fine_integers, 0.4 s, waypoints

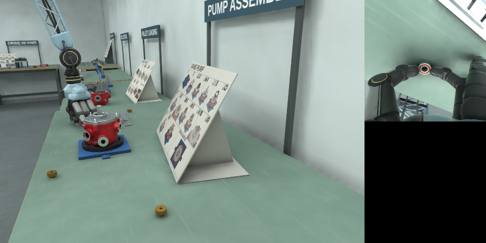R 504 146 11, 1 0 -100, 40 -92 0, 23, tips 0 -26 158, 30 115 165, 0 21 160, -30 118 163. Base. Camera 437 -1064 338, 40 87 -28, 90 -42 -2
50426,14601,1053,-30751,-6384,-165,2300,0,-2568,15798,3034,11529,16506,0,2062,16036,-3034,11803,16289,0,0,0

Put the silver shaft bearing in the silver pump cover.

50429,14644,2039,-30742,-6512,-151,915,0,-1954,15505,3034,11197,16749,0,1217,15697,-3034,11021,16815,-20,-3,-1
